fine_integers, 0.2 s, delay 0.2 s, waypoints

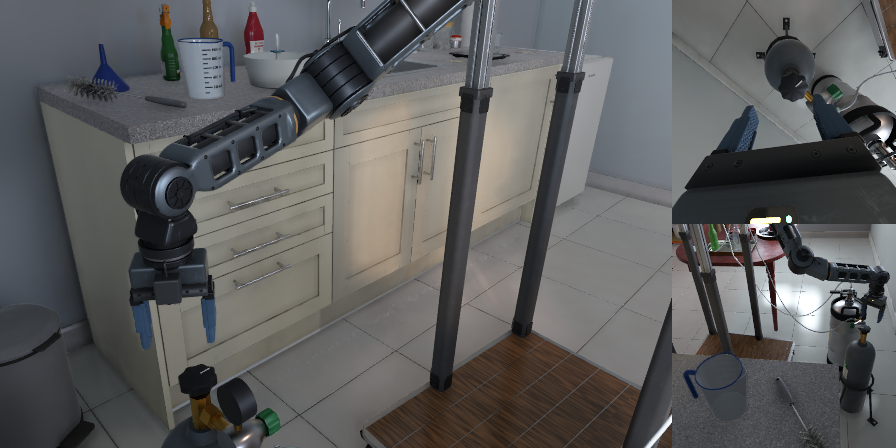R 857 -147 737, 0 0 -100, -87 48 0, 77. Camera 1073 463 1191, -58 -70 -42, -78 63 1
85661,-14727,73749,15921,-27031,49,7700

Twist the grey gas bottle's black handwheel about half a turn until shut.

85271,-14413,72249,15904,-27110,102,7700
